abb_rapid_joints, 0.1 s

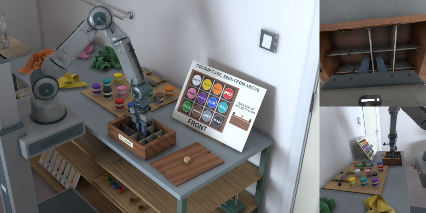R joints 21 39 -26 122 39 27 -79, 369 -284 823, 0 0 -100, 2 -100 0, 20. Torso joints 522. Base. Camera -776 -1735 2108, 56 64 -53, 76 -65 0
MoveAbsJ [21.0,39.1,-26.0,122.3,38.7,26.7,-78.6], vmax, fine, tool0;
g_MoveTo 20.2;
Set_torso [522.0];
Set_base [0.0,0.0,0.0];

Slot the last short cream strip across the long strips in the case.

MoveAbsJ [19.7,37.4,-27.7,122.5,37.2,28.3,-77.3], vmax, fine, tool0;
